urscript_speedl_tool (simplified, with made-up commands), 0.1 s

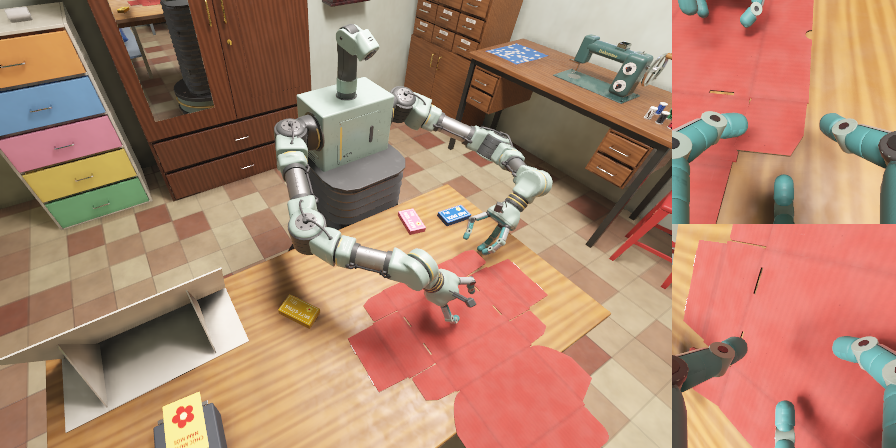R 333 829 533, 62 77 17, -74 64 -19, 74, tips 0 -42 146, 41 29 148, -37 22 147. L 440 820 721, -61 67 -41, -76 -37 53, 65, tips 0 41 146, 36 -21 146, -35 -20 146. Base. Camera 876, 0 71 70, 100 -1 0

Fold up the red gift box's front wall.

right: speedl(in_tool([0.105, 0.019, 0.067, 0.00, 0.08, 0.15]), a=5)
right: rq_move(134)
right: set_thumb([0.000, 0.000, 0.000])
right: set_index([0.000, 0.000, 0.000])
right: set_middle([0.000, 0.000, 0.000])
left: speedl(in_tool([-0.010, -0.005, 0.006, 0.00, 0.00, 0.00]), a=5)
left: rq_move(136)
left: set_thumb([0.000, 0.000, 0.000])
left: set_index([0.000, 0.000, 0.000])
left: set_middle([0.000, 0.000, 0.000])
set_base([0.000, 0.000, 0.00])
